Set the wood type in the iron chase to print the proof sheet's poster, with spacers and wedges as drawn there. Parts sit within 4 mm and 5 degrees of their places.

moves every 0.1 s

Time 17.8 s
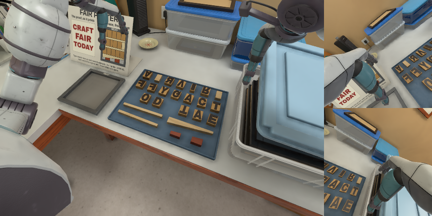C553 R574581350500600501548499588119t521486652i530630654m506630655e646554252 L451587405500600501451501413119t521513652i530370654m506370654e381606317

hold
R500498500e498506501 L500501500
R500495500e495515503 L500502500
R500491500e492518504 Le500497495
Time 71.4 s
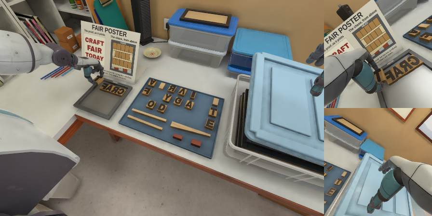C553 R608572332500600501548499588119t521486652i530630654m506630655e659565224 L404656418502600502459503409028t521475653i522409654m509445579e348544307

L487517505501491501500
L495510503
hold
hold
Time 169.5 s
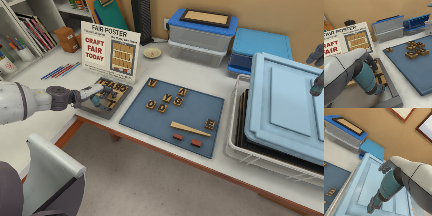C553 R608572332500600501548499588119t521486652i530630654m506630655e659565224 L430665381542590511464528411038t521483653i522403655m509446592e338561280

L502480501
L507482501500499501500t500497500
L512490500499499502500t500498500
L515494500499500503500t500499500
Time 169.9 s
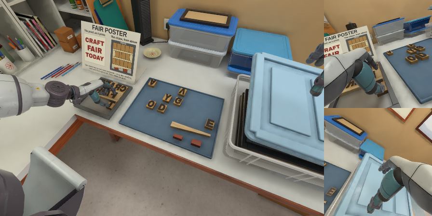C553 R608572332500600501548499588119t521486652i530630654m506630655e659565224 L433658381541591512465528411036t521481653i522403655m509446592e338551284

L515495500499500503500
L515494500499500503500
L516494500500500503500
L521496500499499504500e508494518
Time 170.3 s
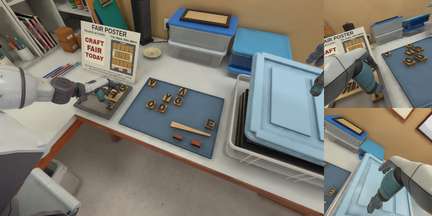C553 R608572332500600501548499588119t521486652i530630654m506630655e659565224 L438656381537592511464526410036t521481653i522403655m509446592e341544292

L528498500499499505500
L530500500499500506500
L535500500499500507500
L545499500498499509500
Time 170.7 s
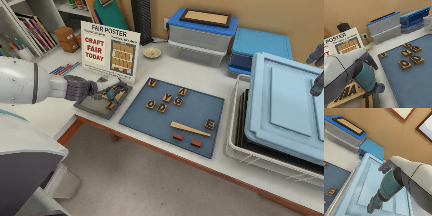C553 R608572332500600501548499588119t521486652i530630654m506630655e659565224 L451655382529595510463521410036t521481653i522403655m509446592e346545302

L553498499498499511500
L556498499498499512500
L556499500498500512500
L554501500498500512500
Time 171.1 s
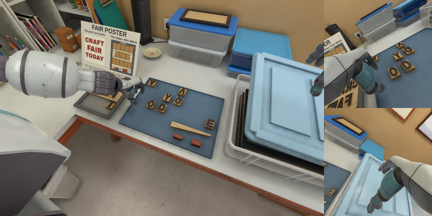C553 R608572332500600501548499588119t521486652i530630654m506630655e659565224 L471655382515599507461513409036t521481653i522403655m509446592e357555320

L544504500499500510500
L528510500500500506500
L513512500e516507514
L503507500e507501506
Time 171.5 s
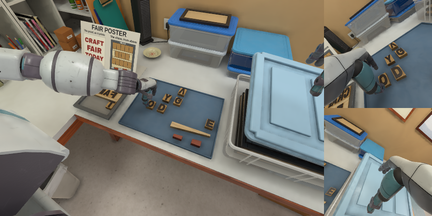C553 R608572332500600501548499588119t521486652i530630654m506630655e659565224 L486659382503600505460506408036t521481653i522403655m509446592e369562331

hold
hold
hold
L500506499
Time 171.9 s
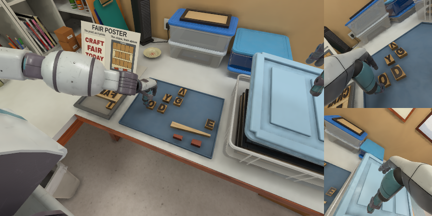C553 R608572332500600501548499588119t521486652i530630654m506630655e659565224 L487659382503600506460507409036t521481653i522403655m509446592e369562332

L500512497
L500515497
L500514498
L500514499
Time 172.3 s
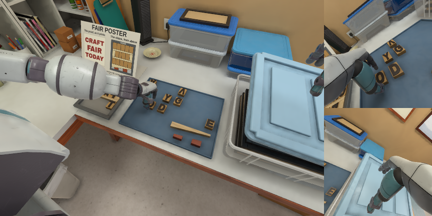C553 R608572332500600501548499588119t521486652i530630654m506630655e659565224 L487664381503600506460507409036t521481653i522403655m509446592e370565332

L500512500
L500507500
hold
hold
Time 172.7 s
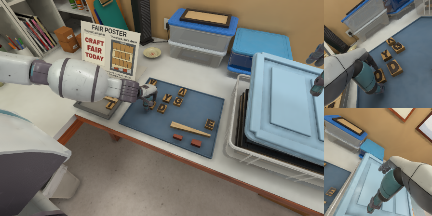C553 R608572332500600501548499588119t521486652i530630654m506630655e659565224 L487668381504600506460507409036t521481653i522403655m509446592e371566333

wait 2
Lt500499500i500502500
Lt500495500i500505500
Li500505500
Li500506500
Lt500496500i500506500
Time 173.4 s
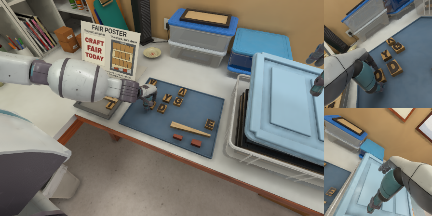C553 R608572332500600501548499588119t521486652i530630654m506630655e659565224 L487668381504600506460507409030t521477653i522407655m509446592e371566333

Lt500501500i500502500
Lt501496499i501505499m500500499
Lt501491498i501509498m500500496
L500498500t501487498i502512498
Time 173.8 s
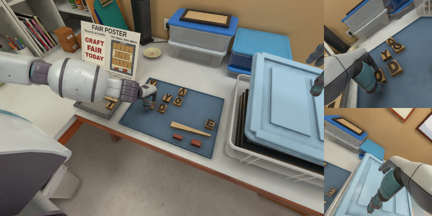C553 R608572332500600501548499588119t521486652i530630654m506630655e659565224 L486668381504600506460507409028t522476653i522410655m509446590e371566333

L500490500i501511498m500500496
L498480501t501487498i502512498m500500496
L491472501i501512498m500500496
L481471501m500500496
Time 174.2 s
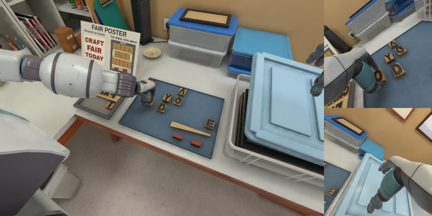C553 R608572332500600501548499588119t521486652i530630654m506630655e659565224 L484658381504600506460507409028t522476653i522410655m509446585e368563330

L465481502m500500496
L450492502500499500500
L443498503m500500496
L443499503
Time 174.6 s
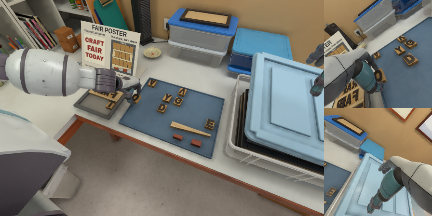C553 R608572332500600501548499588119t521486652i530630654m506630655e659565224 L466655382503600506461507408028t522476653i522410655m509446581e356554318

L444499503499499500500
L444499503m500498499
L445498503e478480465
L445499503500499500500
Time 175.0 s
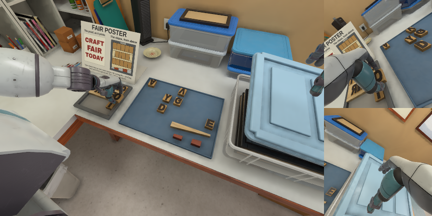C553 R608572332500600501548499588119t521486652i530630654m506630655e659565224 L439655383503600506462507408028t522476653i522410655m509444579e346544303

L446500503
L450505502
L466510502
L482515501
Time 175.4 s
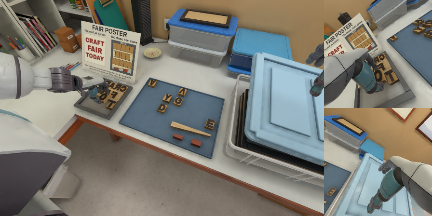C553 R608572332500600501548499588119t521486652i530630654m506630655e659565224 L422657383504600506462507408029t522476653i522410655m509444579e341538293

L494512501
hold
hold
hold
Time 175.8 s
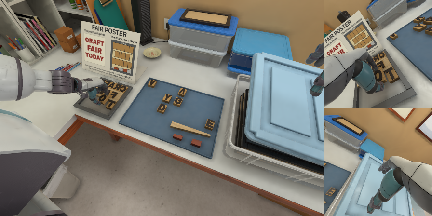C553 R608572332500600501548499588119t521486652i530630654m506630655e659565224 L420660383503600506462507408029t522476653i522410655m509444579e341539293

hold
hold
L499506499505499499500
L498511497509499497500
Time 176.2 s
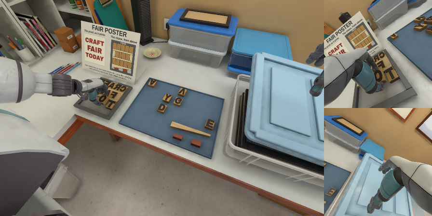C553 R608572332500600501548499588119t521486652i530630654m506630655e659565224 L420661383504599510463511408029t522476653i522410655m509444579e341539293

L498513495511500495500
L499512496511500495500
L502510497508500497500
L504506498504500498500e499511497
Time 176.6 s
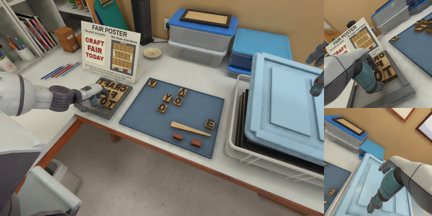C553 R608572332500600501548499588119t521486652i530630654m506630655e659565224 L421666382509597523464525410029t522476653i522410655m509444579e340545290

L503504500
hold
L500501500
hold
hold
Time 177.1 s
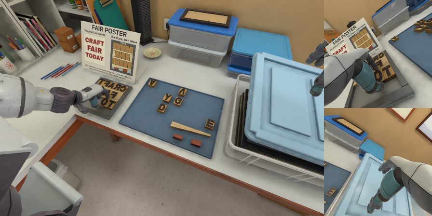C553 R608572332500600501548499588119t521486652i530630654m506630655e659565224 L421667382510597523464525410029t521476653i522410655m509444579e340547290

hold
Lt501494499i501506499
Lt500499500i500501500
Lt500501500i500499500
hold
Lt500501500i500499500
Lt500501500i500499500
Lt500505500i499495500m500500501
Li500495500m500501506
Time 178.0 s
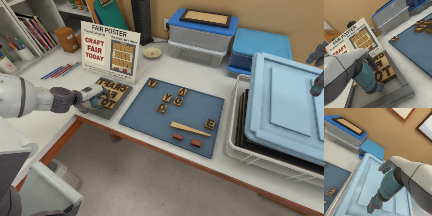C553 R608572332500600501548499588119t521486652i530630654m506630655e659565224 L421667382510597523464525410033t521479653i522407655m509444579e340547290

Lt501503500m500502509
Lm500502509
L501499502501500500500m500500507
L502496506503500499500m500500505
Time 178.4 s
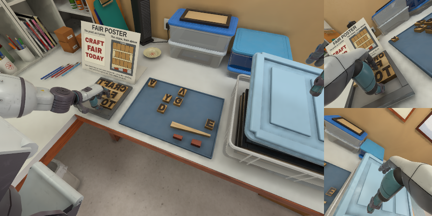C553 R608572332500600501548499588119t521486652i530630654m506630655e659565224 L421666382510597524464526410037t522482653i522404655m509446589e340547290

L503495507503500499500
L501496503502500499500
L500495501498500501500
L500491502493500503500t500497500m500500501
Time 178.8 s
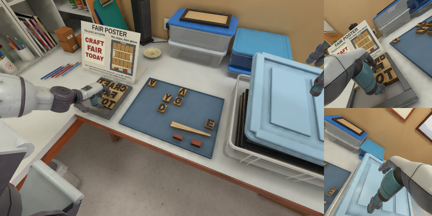C553 R608572332500600501548499588119t521486652i530630654m506630655e659565224 L422664384510596525464527411038t522483653i522403655m509446592e340546289

L502488503489500504500t499497500
L505488501489503505500
L509489500490508505500t499500500
L511490500491511505500t500501500
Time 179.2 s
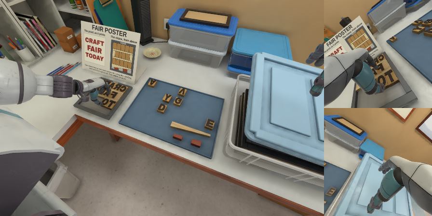C553 R608572332500600501548499588119t521486652i530630654m506630655e659565224 L423659384505599511458512410036t521480653i522403655m509446593e341540293

L511490500492512504500
L512490500492514503500
L515493499495517502500
L517498497498519501500
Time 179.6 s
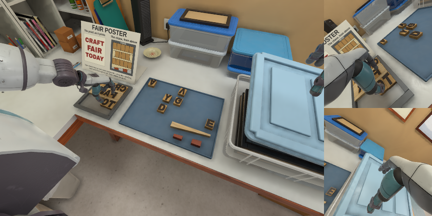C553 R608572332500600501548499588119t521486652i530630654m506630655e659565224 L429656384501600500440501420037t521481653i522403655m509446593e344537299

L518500497499520500500e506500512
L518500498500520499500e506502512
L518500498500521499500
L519499498500522499500
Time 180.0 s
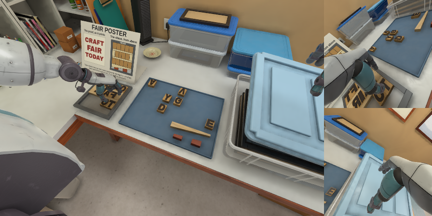C553 R608572332500600501548499588119t521486652i530630654m506630655e659565224 L436655383501600501419501441037t521481653i522403655m509446593e346539303

L520501497499522499500
L521499497500523499500
L527499497500530499500
L533500495499538499500
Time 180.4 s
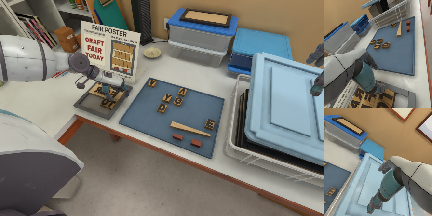C553 R608572332500600501548499588119t521486652i530630654m506630655e659565224 L446655382501600500403501475037t521481653i522403655m509446593e350546310

L537499496499543499500
L538499496499544499500
L539500496499543499500
L538500496499543500500
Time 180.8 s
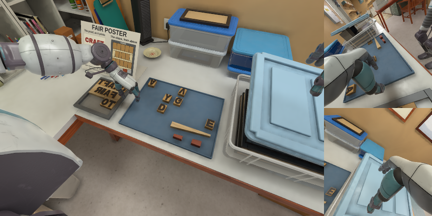C553 R608572332500600501548499588119t521486652i530630654m506630655e659565224 L462655380503600499407504537037t521481653i522403655m509446593e362562324

L538500496500543501500e548535539
L538499496500543501500e554529540
L539499496499543501500e558526538
L539500496499543501500e562523536
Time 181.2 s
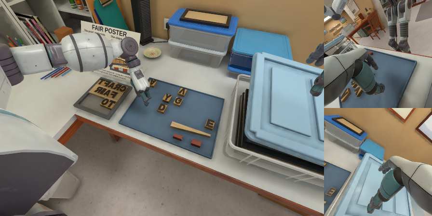C553 R608572332500600501548499588119t521486652i530630654m506630655e659565224 L478654378503600497448504585037t521481653i522403655m509446593e383575340

L538500496499544501500e564519533
L538500496500544502500e565514530
L538501496501542502500e564506527
L536502496501540502500e561499524
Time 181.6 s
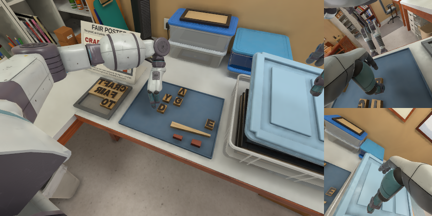C553 R608572332500600501548499588119t521486652i530630654m506630655e659565224 L494654376501600494509505599037t521481653i522403655m509446593e408581352

L527507497501530502500e547497517
L516512498501518502500e531497510
L506510500501509501500e516497505
Le506497502
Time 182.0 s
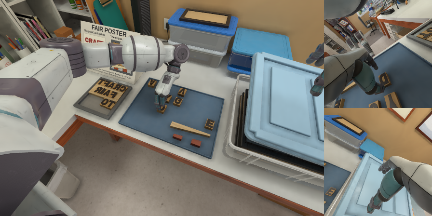C553 R608572332500600501548499588119t521486652i530630654m506630655e659565224 L502658375498600495540506591037t521481653i522403655m509446593e422580357

L499501500
hold
hold
hold
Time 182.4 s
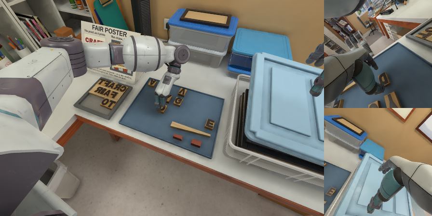C553 R608572332500600501548499588119t521486652i530630654m506630655e659565224 L503658375498600495540505591037t521481653i522403655m509446593e423580358

L499507501
L499514501
L499517500
L500516500
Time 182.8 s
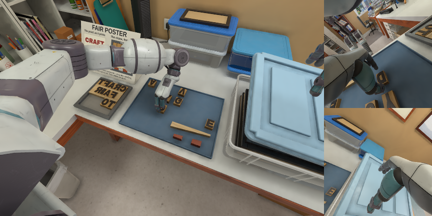C553 R608572332500600501548499588119t521486652i530630654m506630655e659565224 L502663376498600495540505591037t521481653i522403655m509446593e423582357

L500514499
L500512500
L500507500
hold
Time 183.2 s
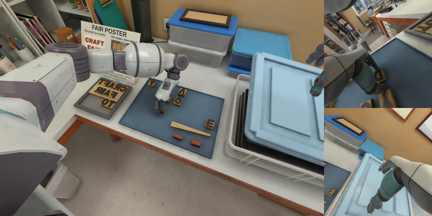C553 R608572332500600501548499588119t521486652i530630654m506630655e659565224 L502668376497600495540505591037t521481653i522403655m509446593e424584357

hold
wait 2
Lt500498500i500502500
Lt500495500i500505500
hold
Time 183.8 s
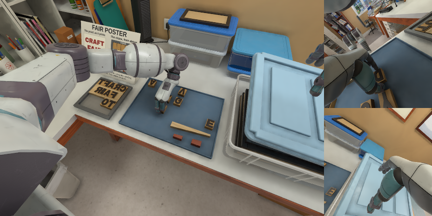C553 R608572332500600501548499588119t521486652i530630654m506630655e659565224 L502668375498600496540505591034t521480653i522404655m509446593e424584357

Lt500496500i500505500
Lt500496500i500505500
Li500501500
Li501504500m500500499
Lt501493499i501508499m500500496
L500499500t501490498i501513497
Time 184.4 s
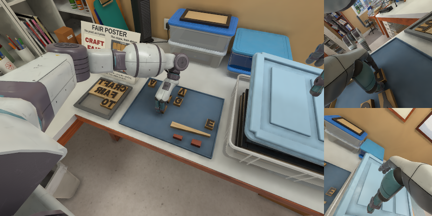C553 R608572332500600501548499588119t521486652i530630654m506630655e659565224 L502668375498600496540505591029t521476653i522408655m509446593e424584357

L500489500m500500496
L498478500502498499500t501487498i502513498m500500496
L491471501503491499500m500500496e478484500
L481472502502482499500m500500496e466483496
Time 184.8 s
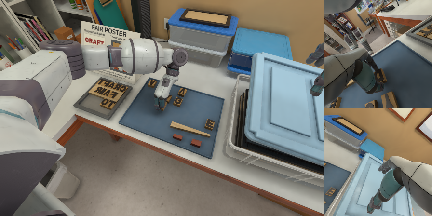C553 R608572332500600501548499588119t521486652i530630654m506630655e659565224 L502662375498600497538503593028t521476653i522410654m509446587e419580356

L469482505500470500500m500500496e452487488
L459494506499460500500e442490480
L454500507499456500500m500500496e436490474
L454499507499455499500e435486469
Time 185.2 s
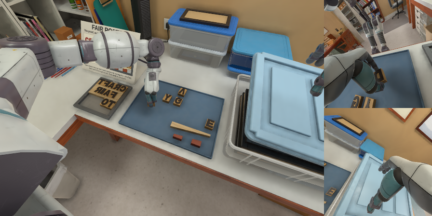C553 R608572332500600501548499588119t521486652i530630654m506630655e659565224 L488655377499600498491502600028t521476653i522410655m509446583e397575349

L455499506499455499500e436481465
L455498507499455499500i501512498m500499498
L454500506499455499500
L454500506500455498500
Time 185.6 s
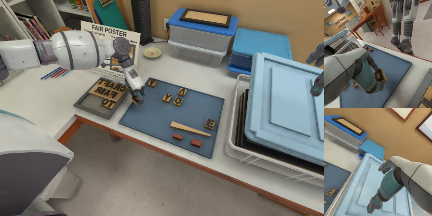C553 R608572332500600501548499588119t521486652i530630654m506630655e659565224 L469655380500600497432502573028t521476653i522410655m509445579e372566333

L454499507500455498500
L454499506500456498500
L454499506501456499500
L455499506501455499500
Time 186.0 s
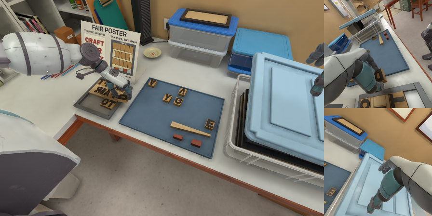C553 R608572332500600501548499588119t521486652i530630654m506630655e659565224 L448654382503600499400503508028t521476653i522410655m509445579e354552315

L456500505501456499500
L458501505501459499500
L467500504501468499500e488476477
L478500503501479499500e492486484
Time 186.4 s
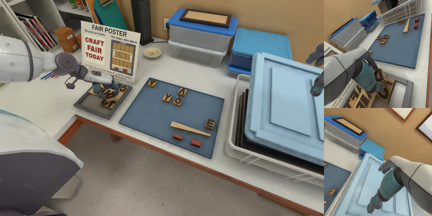C553 R608572332500600501548499588119t521486652i530630654m506630655e659565224 L431654384504600501412504453028t521476653i522410655m509445579e346538302

L485500503501484500500
L485501502501485501500
L486500502501486500500
L486500501501487500500
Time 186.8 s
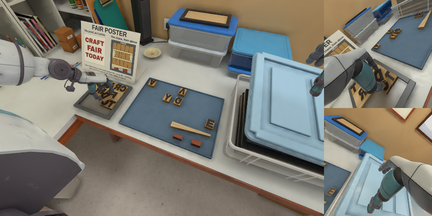C553 R608572332500600501548499588119t521486652i530630654m506630655e659565224 L425654385504600503423505436028t521476653i522410655m509445579e344533299

L485500502501487500500e498491494
L486501502501486500500e496497491
L487500502500486500500
L487500502500487500500
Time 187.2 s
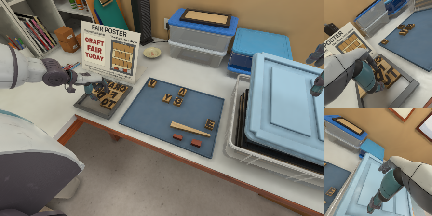C553 R608572332500600501548499588119t521486652i530630654m506630655e659565224 L419654385504600504437506422028t521476653i522410655m509445579e343531296

L487500503501487501500
L487501502501487501500e497504493
L488503502501487500500e497502494
L489511502500489500500e499507499
